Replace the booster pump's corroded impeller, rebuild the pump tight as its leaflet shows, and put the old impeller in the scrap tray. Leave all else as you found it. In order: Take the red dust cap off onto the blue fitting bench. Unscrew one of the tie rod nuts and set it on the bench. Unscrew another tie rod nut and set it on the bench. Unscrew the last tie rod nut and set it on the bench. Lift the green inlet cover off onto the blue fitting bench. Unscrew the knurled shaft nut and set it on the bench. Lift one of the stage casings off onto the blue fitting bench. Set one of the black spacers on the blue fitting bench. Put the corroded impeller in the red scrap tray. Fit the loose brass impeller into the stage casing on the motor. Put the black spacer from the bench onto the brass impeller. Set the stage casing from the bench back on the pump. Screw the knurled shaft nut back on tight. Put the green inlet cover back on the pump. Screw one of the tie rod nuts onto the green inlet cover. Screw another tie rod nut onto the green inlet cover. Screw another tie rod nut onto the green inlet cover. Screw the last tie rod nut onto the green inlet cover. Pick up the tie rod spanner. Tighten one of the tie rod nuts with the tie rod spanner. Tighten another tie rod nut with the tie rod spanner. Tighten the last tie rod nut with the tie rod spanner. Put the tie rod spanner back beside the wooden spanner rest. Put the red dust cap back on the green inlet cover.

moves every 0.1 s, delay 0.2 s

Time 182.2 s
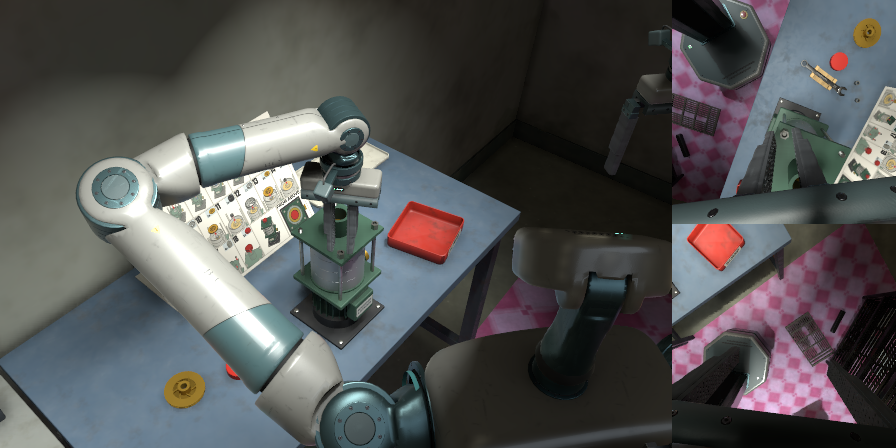C544 R635671464500600501599500515128e701630416 L501704445500600500402500518024e426641405

L500517501
L500514500
L500510499
L500506499500500500476
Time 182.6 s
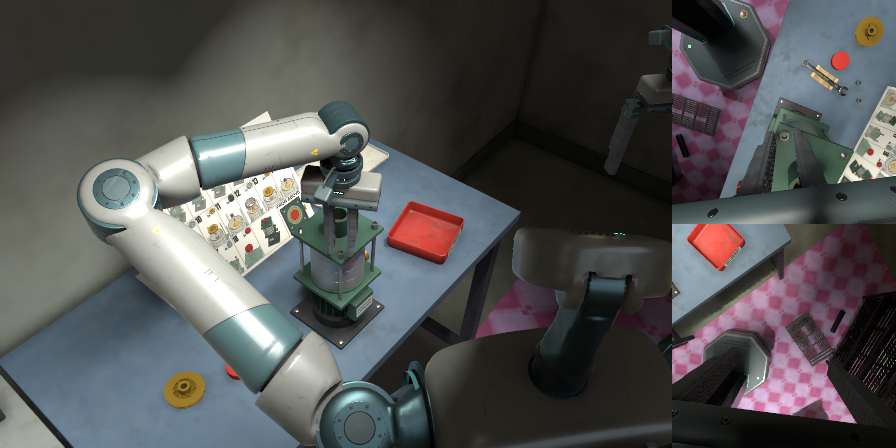C544 R635671464500600501599500515128e701630416 L501708445500600500402500518024e425643406

L500504499
hold
hold
L500502499500496500500
